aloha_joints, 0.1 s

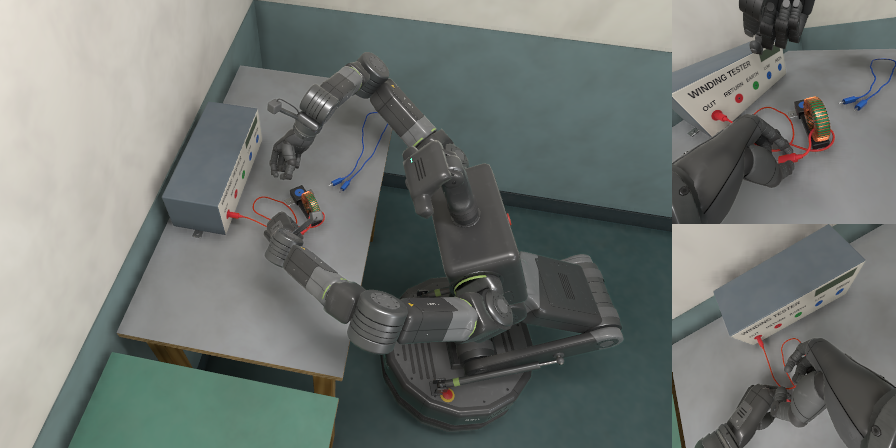R joints 146 46 -86 102 -79 91 -42, 564 -143 993, 25 70 -67, 44 -70 -57, 13, tips 17 27 107, 17 67 108, 6 43 74, -10 40 66, -21 39 60. L joints 147 17 -125 90 -12 36 159, 529 -82 848, -36 -28 -89, -52 85 -6, 0, tips 14 -35 124, 21 -56 126, 6 -45 63, -10 -43 56, -22 -42 51. Torso joints 71. Base. Camera 501 745 2056, -5 -57 -82, -100 8 1
[2.574, 0.289, -2.178, 1.565, -0.206, 0.627, 2.784, 0.00, 0.014, -0.035, 0.124, 0.021, -0.056, 0.126, 0.006, -0.045, 0.063, -0.010, -0.043, 0.056, -0.022, -0.042, 0.051, 2.543, 0.808, -1.496, 1.778, -1.384, 1.589, -0.740, 0.13, 0.017, 0.027, 0.107, 0.017, 0.067, 0.108, 0.006, 0.043, 0.074, -0.010, 0.040, 0.066, -0.021, 0.039, 0.060, 0.071, 0.000, 0.000, 0.000]

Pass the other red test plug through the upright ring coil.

[2.666, 0.248, -2.250, 1.589, -0.270, 0.589, 2.805, 0.00, 0.017, -0.055, 0.117, 0.020, -0.035, 0.117, 0.006, -0.045, 0.063, -0.010, -0.043, 0.056, -0.021, -0.042, 0.051, 2.543, 0.807, -1.497, 1.777, -1.385, 1.589, -0.740, 0.13, 0.017, 0.027, 0.107, 0.018, 0.067, 0.108, 0.006, 0.043, 0.074, -0.010, 0.040, 0.065, -0.021, 0.039, 0.059, 0.071, 0.000, 0.000, 0.000]
